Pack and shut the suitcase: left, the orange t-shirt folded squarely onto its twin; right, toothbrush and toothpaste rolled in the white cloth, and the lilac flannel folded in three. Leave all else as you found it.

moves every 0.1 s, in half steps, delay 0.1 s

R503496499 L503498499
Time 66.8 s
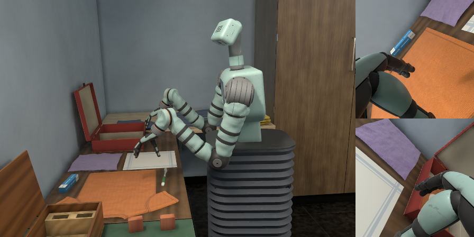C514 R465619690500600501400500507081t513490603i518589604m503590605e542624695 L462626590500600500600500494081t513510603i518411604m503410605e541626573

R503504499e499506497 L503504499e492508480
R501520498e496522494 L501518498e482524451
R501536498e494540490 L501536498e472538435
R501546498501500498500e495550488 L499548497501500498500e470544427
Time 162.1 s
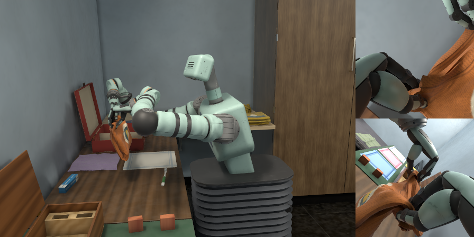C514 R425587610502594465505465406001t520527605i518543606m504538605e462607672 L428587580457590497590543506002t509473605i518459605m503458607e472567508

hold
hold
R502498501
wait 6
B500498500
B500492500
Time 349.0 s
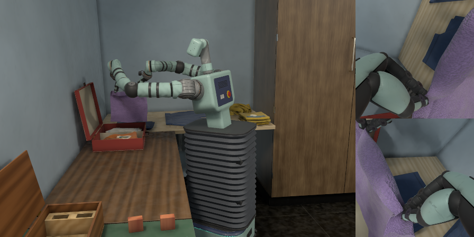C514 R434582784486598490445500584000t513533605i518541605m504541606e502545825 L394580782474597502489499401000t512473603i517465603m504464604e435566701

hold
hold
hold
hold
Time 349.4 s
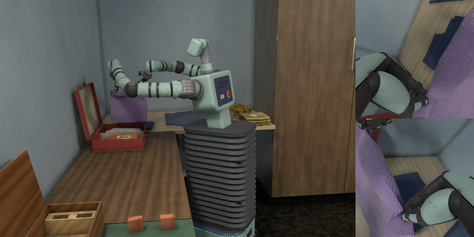C514 R434582784486598490445500584000t513533605i518541605m504541606e502545825 L394580782474597502489499401000t512473603i517465603m504464604e435566701

hold
hold
R497498505 L497498505502500501500
R491498509 L492500512503502499500
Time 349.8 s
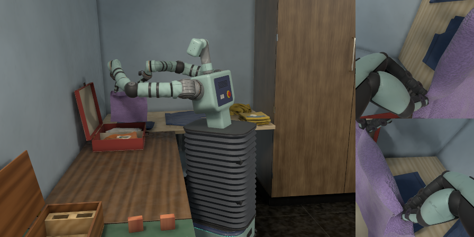C514 R434582784486598490445500584000t513533605i518541605m504541606e502545825 L394580782474597502489499401000t512473603i517465603m504464604e435566701

R487500512500498500500 L487502516504502500500
R484502514 L484504519506502501500
R481504515 L483506521506502501500
R480506517499498502500 L482508522507502499500
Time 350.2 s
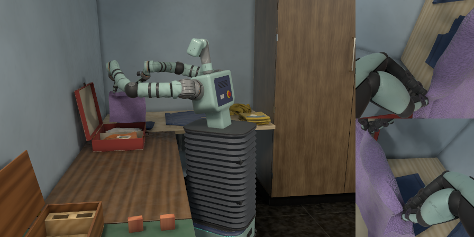C514 R430583787486599490444500583000t513533605i518541605m504541606e501548825 L390581786475597507487504401000t512473603i517465603m504464604e435568707

R482510518 L481512524509502500500
R481512520500498500500 L482516527511504501500
R483514521 L484520528509504500500
R487520522499498502500 L485524526509502500500
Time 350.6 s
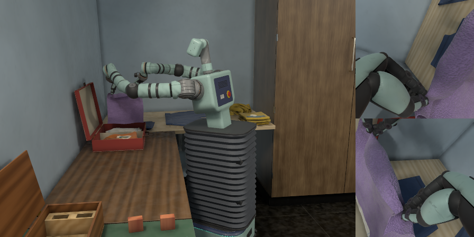C514 R425586791486599490443501582000t513533605i518541605m504541606e501552825 L385585791476596514485510402000t512473603i517466603m504464604e436570713

R487528525 L486530529508502502500
R487534525 L487538529506502501500
R491540522 L491544527507502499500
R494546517 L495548520509502500500
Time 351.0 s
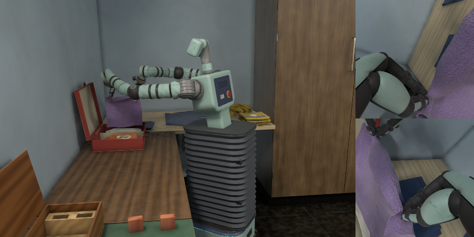C514 R421594796486598489443501582000t513533605i518541605m504541606e501558828 L382593798477595520483516403000t512473603i517466602m504464604e437574720

R499548506 L498552504
R503548495 L503552490499498502500
R505546482 L506546479495498502500
R506540474502500501500 L507538468493498501500
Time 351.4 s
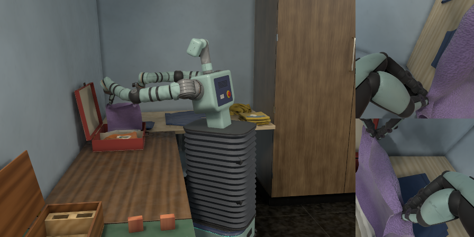C514 R420604797486598489443501582000t513533605i518541605m504541606e500563828 L380604799477595522483518403000t512473603i517466602m504464604e438579719

R507532463 L508530457491498500500
R507522454 L507522450490498502500
R505514454 L506514447488498501500
R506512456 L508512448488498501500
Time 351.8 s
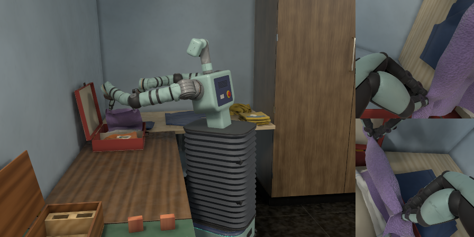C514 R421612787486598490442500582000t513533605i518541605m504541606e498568821 L381612788476596514485511402000t512473603i517466603m504464604e437585708

R506512461 L507512454490496502500
R505516462 L505514460490498502500
R506520465 L506520465491498500500
R505524471 L506524470493498501500
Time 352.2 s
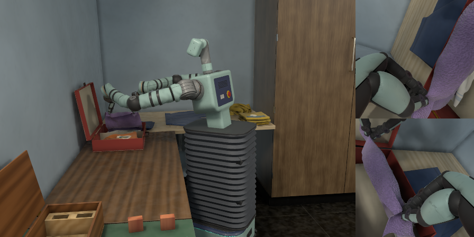C514 R421616778486598490442500582000t513533605i518541605m504541606e497570814 L382616778474596507487503401000t512473603i517465603m504464604e437587700

R504526475 L504526475
R505524478 L504524479496500500500
R507520481 L505520482
R507518486e498502481 L505518485e503504490
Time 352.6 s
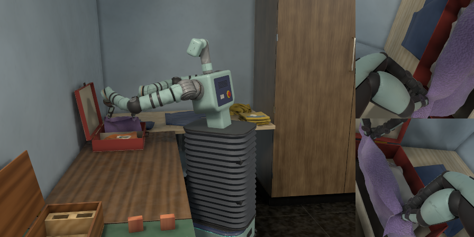C514 R422623773486598490442500582000t513533605i518541605m504541606e497573809 L382623772474597503488500401000t512473603i517465603m504464604e438590696

R504516488e498496481 L504514488
R504510491e498498486 L503510490
R504504497
L504498500
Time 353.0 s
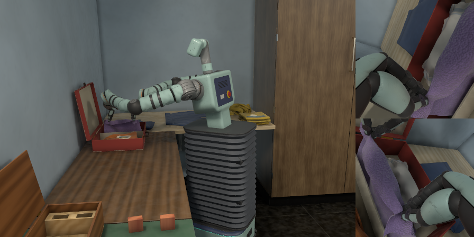C514 R422626770486598490442500582000t513533605i518541605m504541606e496573807 L382626770474597503488499401000t512473603i517465603m504464604e439590694

hold
hold
hold
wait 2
R504496500496500498500 L502496501497498501500
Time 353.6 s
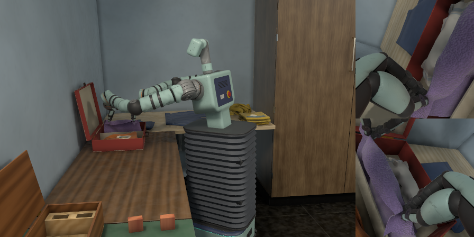C514 R422627770486598490442500582000t513533605i518541605m504541606e496573807 L382626770474597503488499401000t512473603i517465603m504464604e439590694

R503496499492500494500e500492496 L502496501493498501500
R502496501488498492500 L504498500487496503500
R502496501487498491500e501494503 L504498500483496503500
R502498501485498490500e499490502 L503498499481496502500
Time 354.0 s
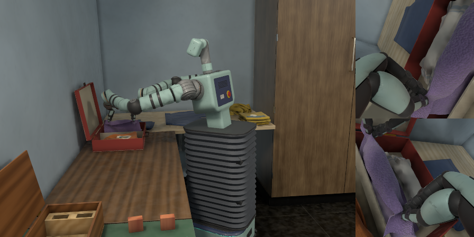C514 R422626770490598485442506581000t513533605i518541605m504541606e496571807 L382627769474596497490494401000t512473603i517465603m504464604e438589695

R503498499483496489500 L503498499481494502500
R503498499483496489500e501498503 L503496499480494504500
R502498501485498490500 L504496500483496503500
R502496501488498492500 L504498500486496502500
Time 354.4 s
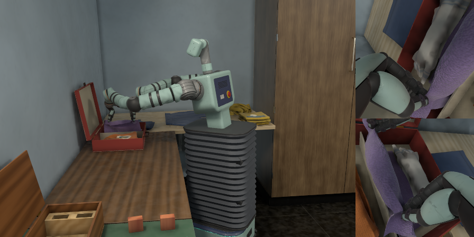C514 R422627769499596472441523578000t513533605i518541605m504541606e496570808 L382627769472594481494478403000t512473603i517465603m504464604e437585700

R504498500491498496500 L503498499490496502500
R504496500 L503496499495498502500
R504496502498500499500
hold
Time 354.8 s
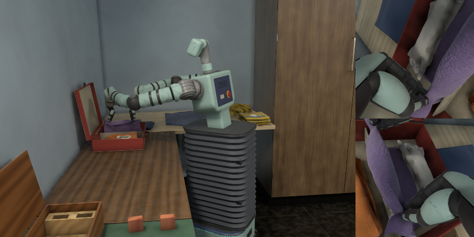C514 R422627769503594466441529576000t513533605i518541605m504541606e496570809 L382627768472592474496472404000t512473603i517465603m504464604e437585701

hold
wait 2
L504496502
L505498503
hold
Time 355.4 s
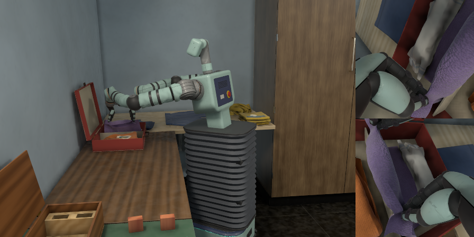C514 R422627769503594466442529576000t513533605i518541605m504541606e496570809 L382627768472592474496472404000t512473603i517465603m504464604e437585701

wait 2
R504496500
Re501518494
Re503528495
R504496497 L504494497
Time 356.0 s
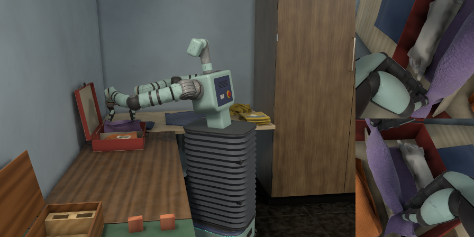C514 R422627769503594466442529576000t513533605i518541605m504541606e497573809 L382627769472592474496472404000t512473603i517465603m504464604e437584701

R504494491 L503492490
R506490483 L503490481497500501500
R507488477 L505488478
R506488474500498500500 L505486476497500501500
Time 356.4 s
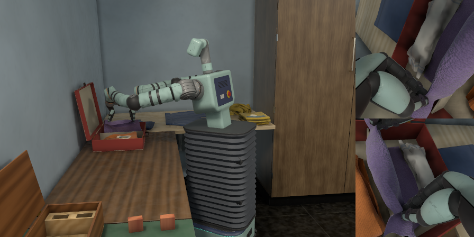C514 R422626766503594466442529576000t513533605i518541605m504541606e496573806 L382626766472592473496471404000t512473603i517465603m504464604e437584698

R506488474 L504486475496500500500
R506488479 L505486478
R505490485 L504488484
R504492491 L503492490
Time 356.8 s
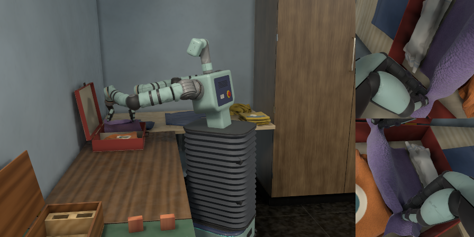C514 R422624761503594466441529575000t513533605i518541605m504541606e496572802 L383624760472591471496469405000t512473603i517465603m504464604e437583694

hold
hold
hold
hold
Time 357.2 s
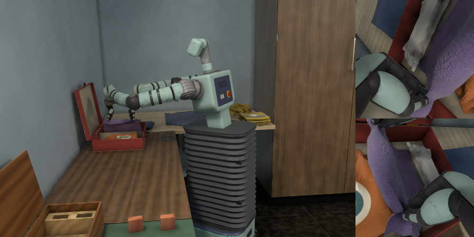C514 R422624760503594466441529575000t513533605i518541605m504541606e496572802 L382624760472592471496469405000t512473603i517465603m504464604e437582694

hold
hold
hold
R504496500502500501500 L503490499
R504496500504502502500 L504486497502500501500
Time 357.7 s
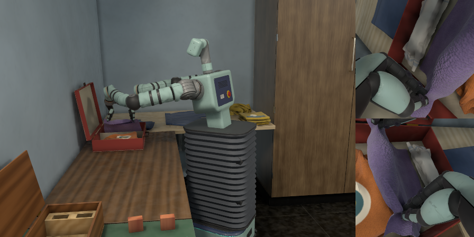C514 R422624760503594466441529575000t513533605i518541605m504541606e496572801 L382624759472592471496469405000t512473603i517465603m504464604e437582694

R504496500505502503500e500492491 L504484496
R504496500505500503500e501490494 L504486497503500499500
R504498504e499492497 L504492502504502500500
R504500509501502503500e499494502 L504498506504502500500
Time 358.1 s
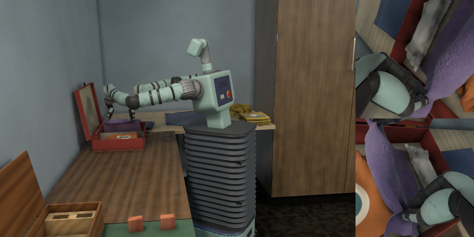C514 R422624760501595470441525577000t513533605i518541605m504541606e496570801 L383622759472592473496471404000t512473603i517465603m504464604e437582693

R504500511501502503500 L502502510504502500500
R503502513504500502500 L503502513504502500500
R504504513504500502500 L502504514504500500500
R504504513504500502500 L502506514507500499500
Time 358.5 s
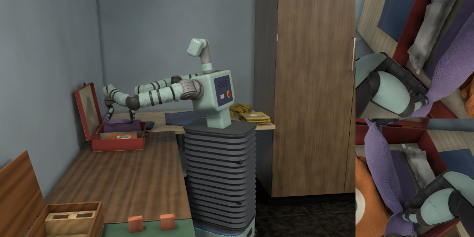C514 R422625762500596472441523577000t513533605i518541605m504541606e496569803 L382623761472593477495475403000t512473603i517465603m504464604e437583694

R504506515504500502500 L503506517507502499500
R504506518504502504500 L502506519507504499500
R504506522504502504500 L503508521509502500500
R504508524505502503500 L502508523508502502500
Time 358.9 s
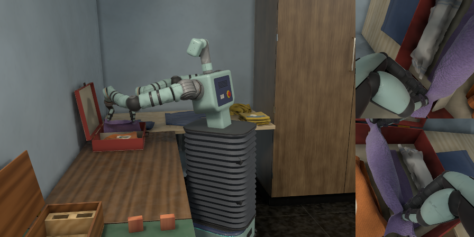C514 R422627766497597474441519579000t513533605i518541605m504541606e496570806 L382625765473595483493480402000t512473603i517465603m504464604e437586696

R503510526507502504500 L501508525509502500500
R502508528508502506500 L501510525507502499500
R504510529506502505500 L503510526507502499500
R504512529507502504500 L504508529507502499500
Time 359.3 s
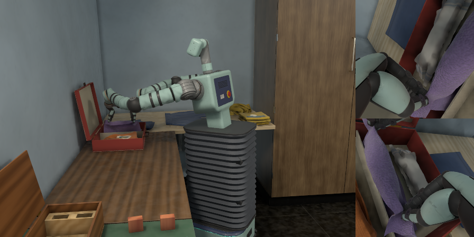C514 R422630772493598479442513580000t513533605i518541605m504541606e496571810 L382628771473596489492486401000t512473603i517465603m504464604e438588700

R504512529507500504500 L501510530508502502500
R503512530506500505500 L501512530508502502500
R503512530504502504500 L502512528507502499500
R503514530505502503500 L502512528507502499500
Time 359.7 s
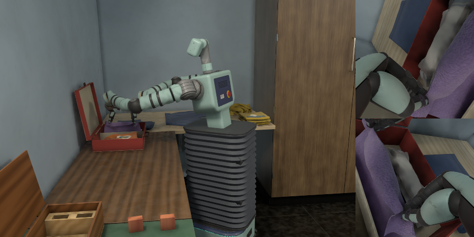C514 R421634778490598484442507581000t513533605i518541605m504541606e497573813 L381632778473596495490492401000t512473603i517465603m504464604e438591705

R504516529507502504500 L503516530507502499500
R503518526506502505500 L501516530506502501500
R503518526506502505500 L503518526506502501500
R504520524507502504500 L504520524507502499500
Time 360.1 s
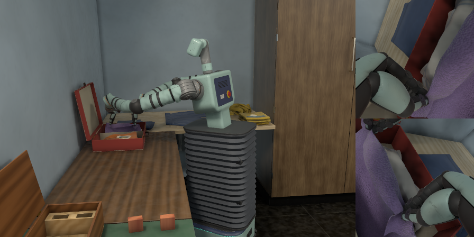C514 R421638785487599489443502582000t513533605i518541605m504541606e498575816 L381636785474597500488497401000t512473603i517465603m504464604e440593711

R504524522504500504500 L503522521507502499500
R503526521504500504500 L503524517506502501500
R504522511505502503500 L504522506506500501500
R504514497505502503500 L503518495506500501500
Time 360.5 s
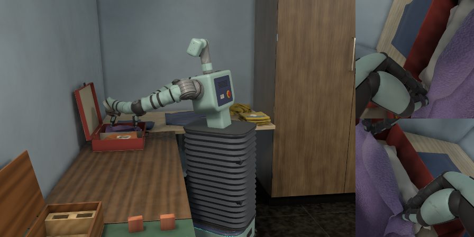C514 R421644790484598493443497582000t513533605i518541605m504541606e498579817 L381642789475597506487502401000t512473603i517466603m504464604e441596715

R505510487506500505500 L503514481507502499500
R506508479506502505500 L505512471507502499500
R505506478 L506510470504502500500
R505506482502500501500 L506510474
